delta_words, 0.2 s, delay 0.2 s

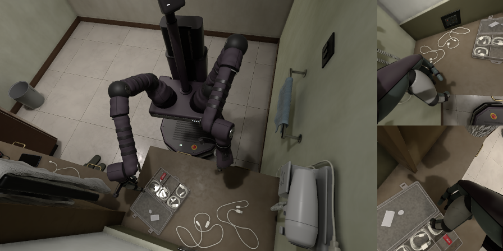R -391 1102 139, 53 81 -26, -79 58 19, 23, tips 15 14 140, 15 69 140, 6 35 80, -9 32 70, -22 32 63. L 29 981 262, -14 96 23, -17 -25 95, 18, tips 15 -18 140, 15 -66 140, 7 -35 80, -9 -32 70, -22 -32 62. Camera 1176, -10 90 42, 99 11 0

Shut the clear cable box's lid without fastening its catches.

R down 34 tipaway 0 open 1t500500500i500500500m500499499r500500500l500500499 L right 0 open 1t500500500i500501500m500500500r500500500l500500500
